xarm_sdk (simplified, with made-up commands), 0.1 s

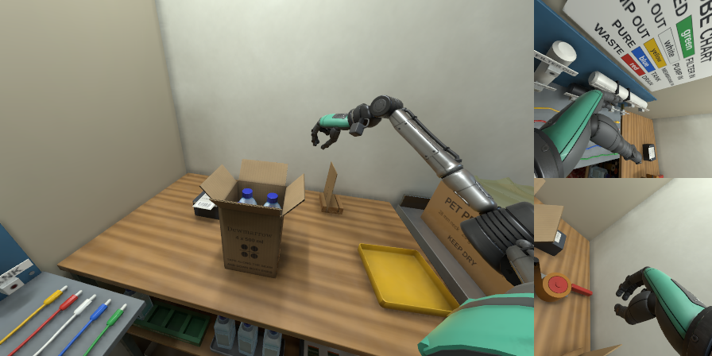R 605 -470 321, 46 -13 -88, 82 45 36, 13, tips 15 33 124, 24 60 125, 6 61 125, -10 41 66, -22 39 60. L 249 480 343, 75 -66 -7, -58 -70 43, 96, tips 15 12 123, 21 -106 124, 4 -106 125, -13 -107 122, -28 -104 102. Base. Head -25 22. Camera 132 -39 496, 80 -39 -46, -42 -91 4
right.set_servo_cartesian([605.0, -469.9, 320.7, 157.7, 18.1, 111.8])
right.set_gripper_position(112)
right.move_thumb(14.6, 33.0, 124.1)
right.move_index(23.5, 60.3, 125.1)
right.move_middle(6.0, 60.9, 125.3)
right.move_ring(-9.7, 40.5, 66.4)
right.move_little(-21.7, 39.4, 59.9)
left.set_servo_cartesian([248.8, 480.3, 343.1, 99.0, -64.5, 40.5])
left.set_gripper_position(850)
left.move_thumb(15.0, 12.0, 123.1)
left.move_index(21.1, -105.7, 124.2)
left.move_middle(4.0, -106.2, 125.3)
left.move_ring(-12.6, -106.9, 121.5)
left.move_little(-28.1, -104.4, 102.2)
base.move(0.0, 0.0, 0.0)
head.move(-24.7, 22.2)

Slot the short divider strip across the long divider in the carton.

right.set_servo_cartesian([616.9, -509.0, 320.9, 159.5, 25.4, 118.5])
right.set_gripper_position(109)
right.move_thumb(13.9, 32.6, 124.2)
right.move_index(23.5, 60.1, 125.0)
right.move_middle(5.2, 60.4, 125.4)
right.move_ring(-9.8, 40.5, 66.3)
right.move_little(-21.5, 39.4, 60.0)
left.set_servo_cartesian([248.9, 480.3, 343.1, 99.0, -64.5, 40.5])
base.move(0.0, -0.1, 0.0)
